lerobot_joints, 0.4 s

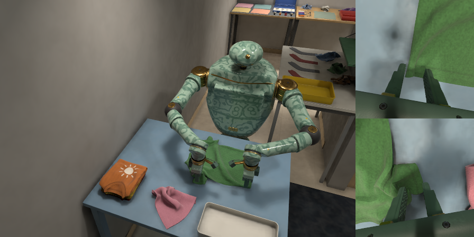R joints 89 16 -84 66 115 -108 -10, 586 -94 46, -5 0 -100, 99 10 -5, 28. L joints 89 29 -88 88 116 -106 5, 533 141 41, -5 0 -100, -100 -5 5, 33. Torso joints 258. Base. Camera 1438 135 1072, -75 -29 -60, -35 94 -2
{"right_j1.pos": 88.7, "right_j2.pos": 15.6, "right_j3.pos": -84.2, "right_j4.pos": 66.4, "right_j5.pos": 115.2, "right_j6.pos": -108.4, "right_j7.pos": -10.4, "right_grip.pos": 26, "left_j1.pos": 89.0, "left_j2.pos": 29.5, "left_j3.pos": -88.0, "left_j4.pos": 87.7, "left_j5.pos": 115.6, "left_j6.pos": -105.6, "left_j7.pos": 4.6, "left_grip.pos": 30, "t1.pos": 257.9, "forward.pos": 0.0, "left.pos": 0.0, "turn_left.pos": 0.0}

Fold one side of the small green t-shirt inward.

{"right_j1.pos": 88.0, "right_j2.pos": 15.0, "right_j3.pos": -84.1, "right_j4.pos": 65.3, "right_j5.pos": 114.2, "right_j6.pos": -107.8, "right_j7.pos": -11.8, "right_grip.pos": 26, "left_j1.pos": 88.2, "left_j2.pos": 29.2, "left_j3.pos": -88.1, "left_j4.pos": 87.0, "left_j5.pos": 115.1, "left_j6.pos": -105.1, "left_j7.pos": 4.1, "left_grip.pos": 30, "t1.pos": 258.0, "forward.pos": 0.1, "left.pos": 0.1, "turn_left.pos": 0.0}
